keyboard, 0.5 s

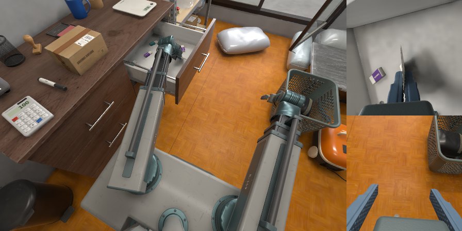R 510 627 445, 34 77 54, 88 -7 -46, 80. L 43 628 783, 30 77 56, -37 64 -67, 2. Camera 666, 0 87 50, 100 0 0

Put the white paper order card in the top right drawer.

L> z38
